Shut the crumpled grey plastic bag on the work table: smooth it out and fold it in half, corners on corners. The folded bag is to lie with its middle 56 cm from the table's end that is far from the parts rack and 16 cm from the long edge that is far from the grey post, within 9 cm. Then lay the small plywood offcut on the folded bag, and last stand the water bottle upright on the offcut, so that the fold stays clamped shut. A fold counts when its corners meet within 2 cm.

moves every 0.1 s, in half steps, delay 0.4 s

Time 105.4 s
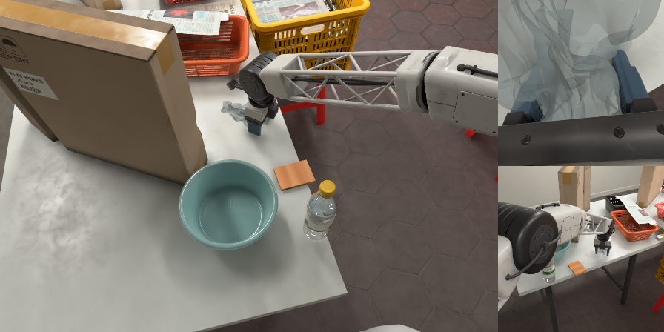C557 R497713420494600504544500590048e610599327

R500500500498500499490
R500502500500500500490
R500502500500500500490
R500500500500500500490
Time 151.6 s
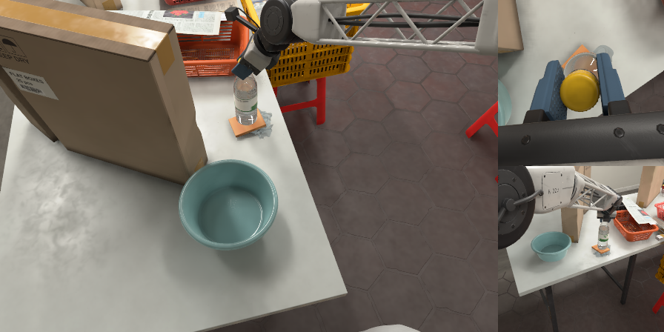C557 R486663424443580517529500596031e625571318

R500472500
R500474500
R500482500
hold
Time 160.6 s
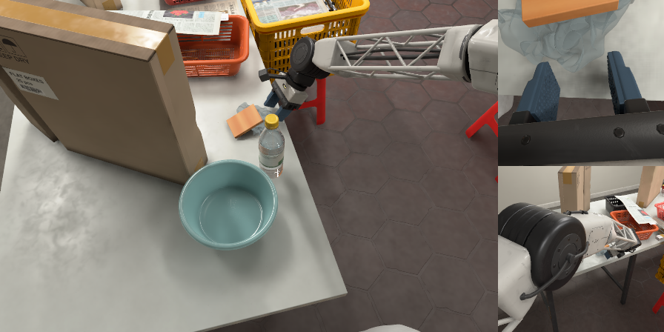C557 R507710428447582478462500593050e626595337

R478500491
R478500491
R480500492
R480500492
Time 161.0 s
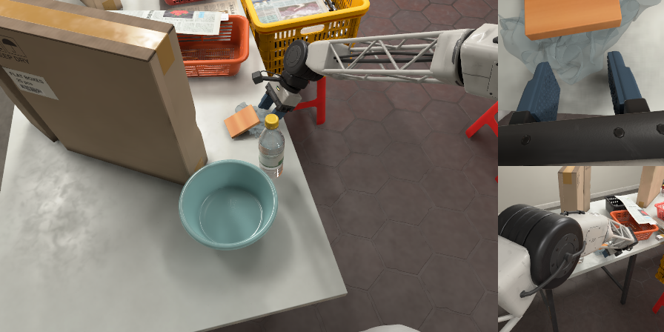C557 R502710426447582478462500593050e623596337

R478502491
R480498492
R497482497
R513466504
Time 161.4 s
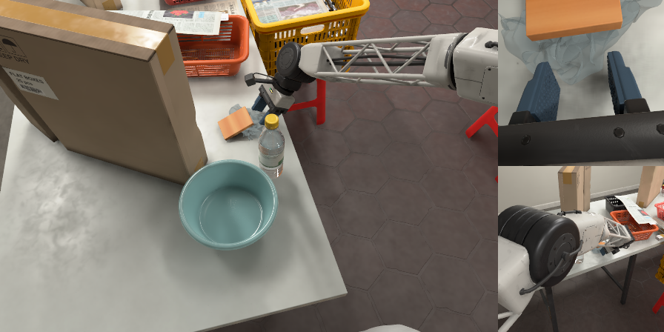C557 R497710424447582478462500593050e621598336

R519458508
R513458506500500500540
R501450502500500500540
R489444496500500500540
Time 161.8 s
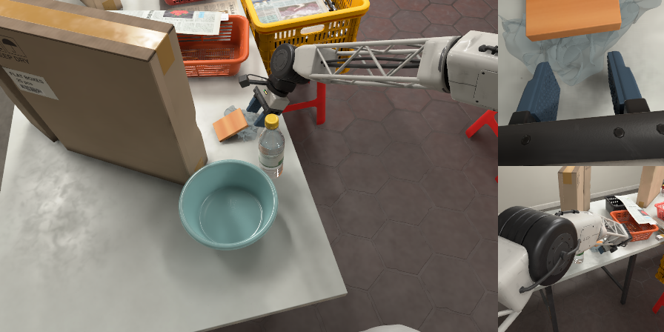C557 R495708423447582478462500593050e621596335

R474442490500500500540
R465442485500500500540
R461444484500500500529
R461450484
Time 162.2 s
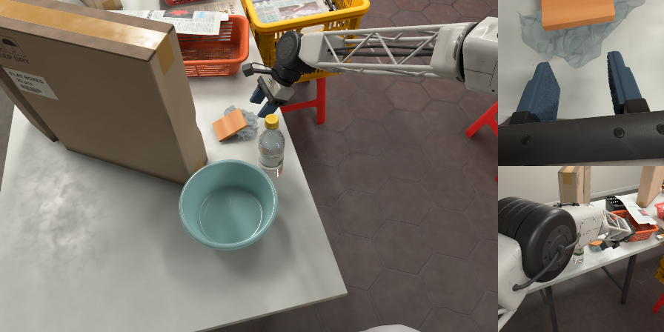C557 R497698424447582478462500593050e623591333

R455466482
R453484482
R467494486
hold
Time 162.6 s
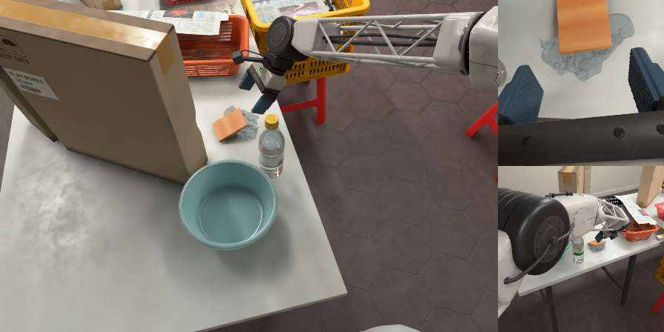C557 R489685421447582478462500593094e620588330

hold
R502502501
hold
hold
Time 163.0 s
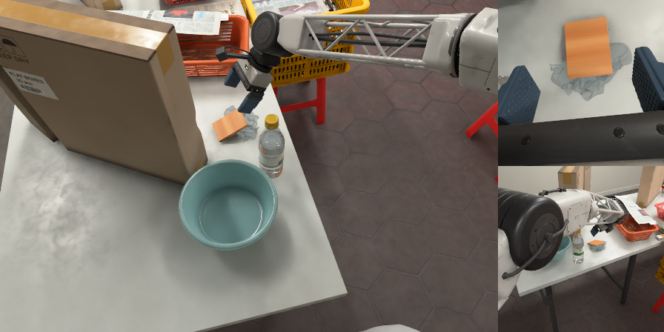C557 R482682418447582478462500593094e617590329

hold
hold
R501500502
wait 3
R487528496506500487494
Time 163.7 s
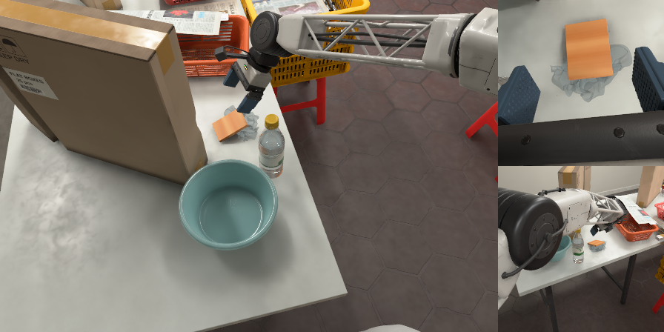C557 R482682418447582478462500593094e617590329

R475556492510502476500
R468572488511502470500
R469562493513502471500
R471558491511502476500
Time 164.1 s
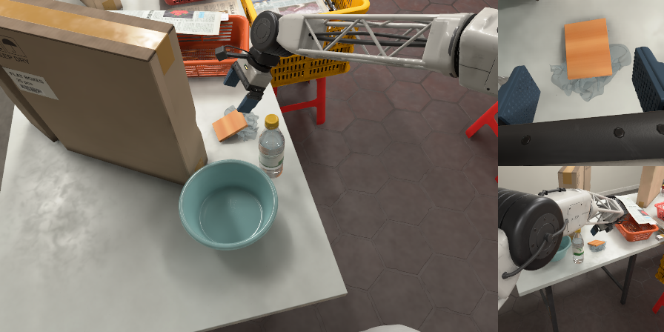C557 R481684418449584479462500593094e616591329

R479552494509502484500
R483542493
R487538496
R489534496
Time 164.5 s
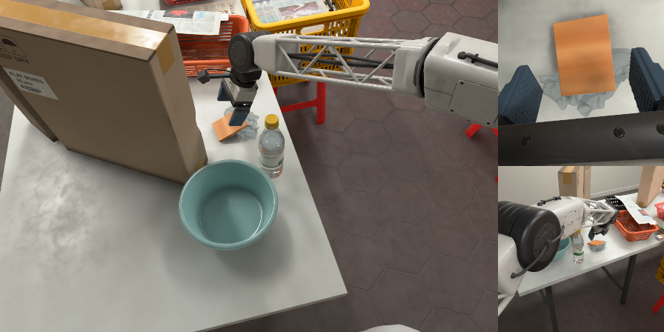C557 R475698417467593487464500593088e606602328

R490532497
R495522496
R498508499
hold
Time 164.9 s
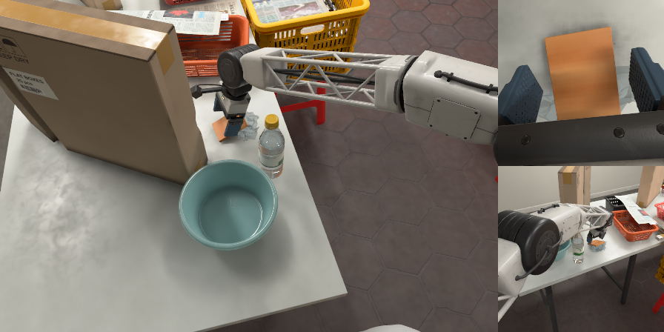C557 R472706415470595489464499593088e603608328

R500500500
hold
hold
hold
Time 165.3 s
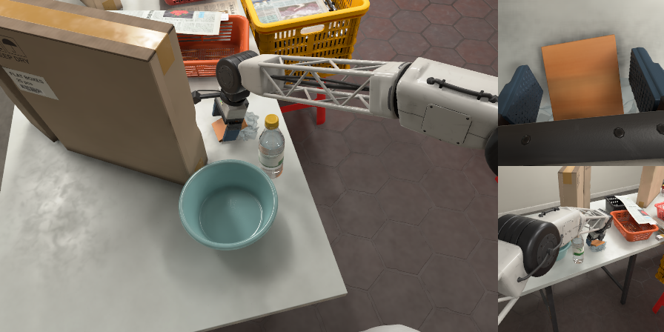C557 R471709415470595489464499593088e602610328

hold
hold
R498500499500500500460
R498500499500500500460
R500500500500500500460
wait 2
R501500498500500500460
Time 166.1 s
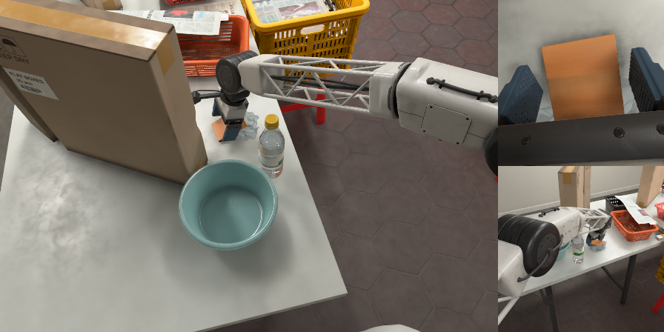C557 R471709415470595489464499593088e602610328

R500500500500500500490
R500500500500500500490
R500500500500500500490
hold
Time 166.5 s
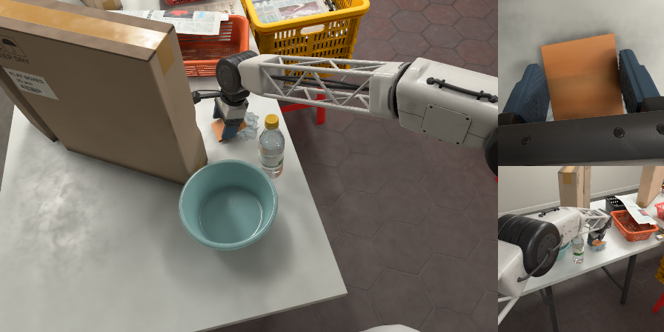C557 R471709415470595489464499593069e602609328

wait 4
R504482501495500509500
R508466502492500519500
R513460506491500522500
R517472505491500522500e532476506
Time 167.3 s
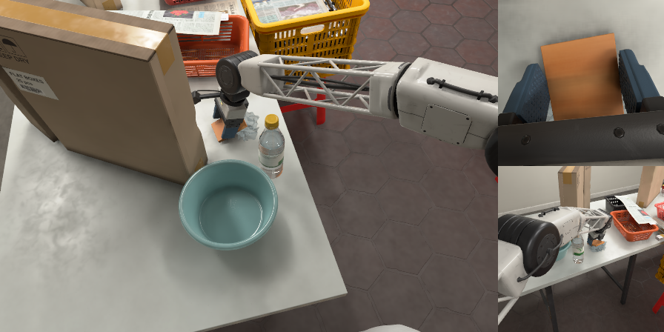C557 R471709415470595489464499593069e602609328

R525478508492500520500
R529486509492500519500
R533490510493500517500
R536494511493500517500
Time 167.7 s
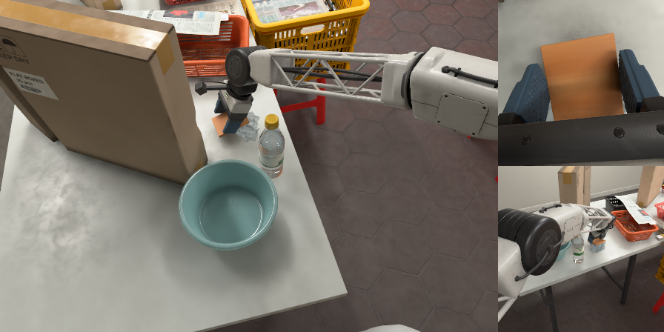C557 R474702416457589484464499593069e607603329

R537492509493500517500
R534496511493498515500
R521496506
R508500502497500503500
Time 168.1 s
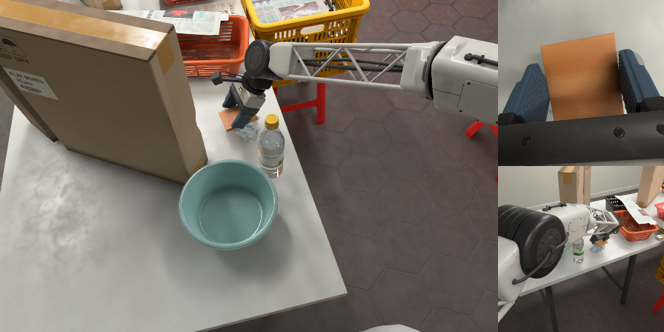C557 R480700418445581480464499593069e614599331

hold
R500500500500500500500
hold
R502502501
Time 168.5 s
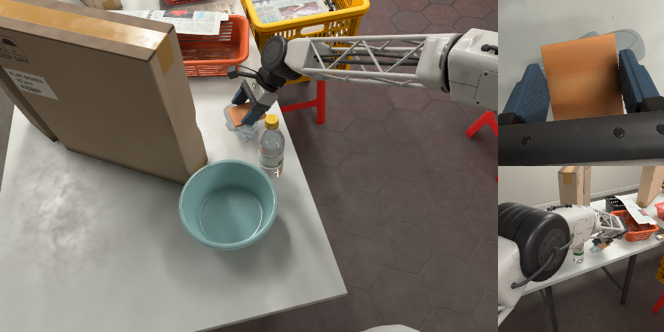C557 R485699419440577477464500593069e618597332

R506510500
R508520500
R508522500
R504520499
R502516501
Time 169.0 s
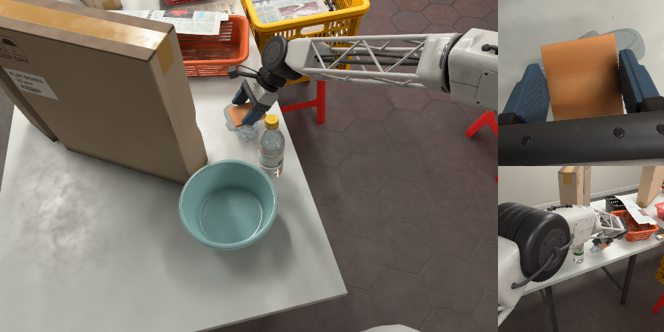C557 R485699419440577477464500593069e618597332

R500516500
R500516500
R500516500
R500516500
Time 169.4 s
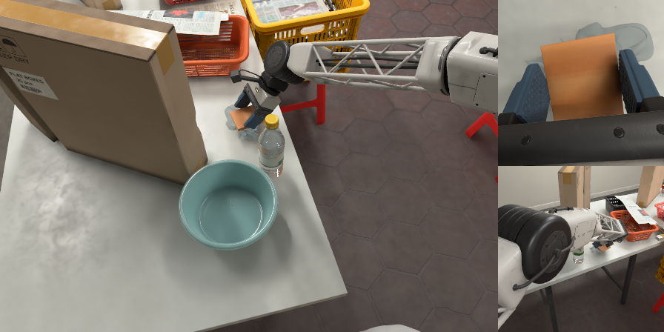C557 R487703419440577477464500593069e618598333

R500516500
R500514500
hold
R501506498
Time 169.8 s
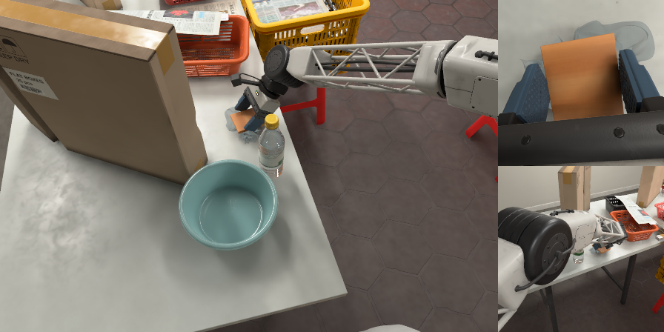C557 R487706419440577477464500593069e618600333

hold
hold
hold
hold
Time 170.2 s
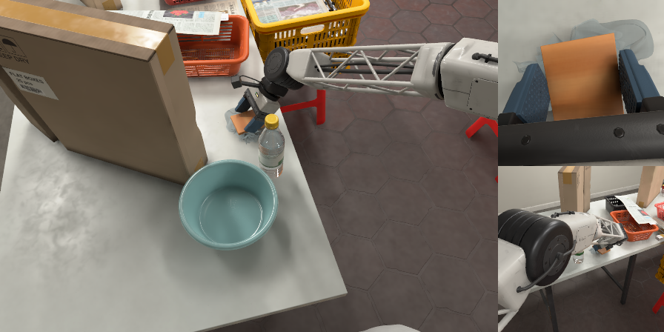C557 R487708419440577477464500593069e617600333

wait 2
R500508500
R500514500
R501518498
R501522496
R499522496
R499526496
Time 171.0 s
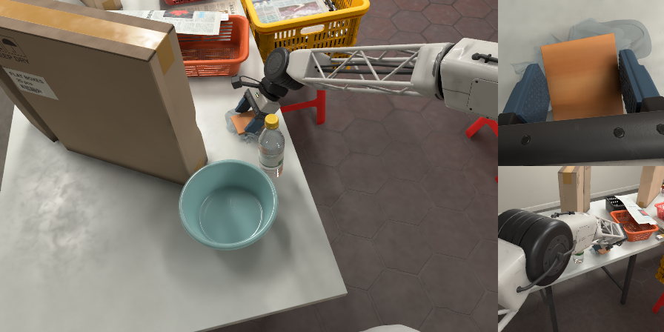C557 R487708419440577477464500593069e617601334

hold
R500522500
hold
hold
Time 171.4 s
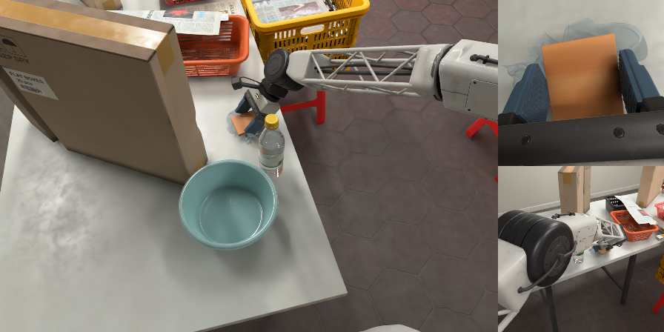C557 R487709419440577476464501593069e617602334

hold
hold
hold
hold
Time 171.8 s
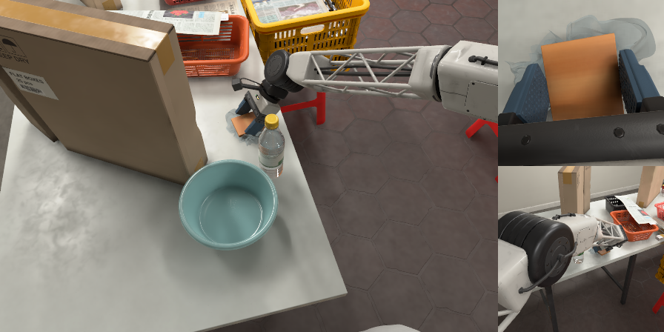C557 R487710419440576476464501593069e617602334

hold
hold
hold
hold
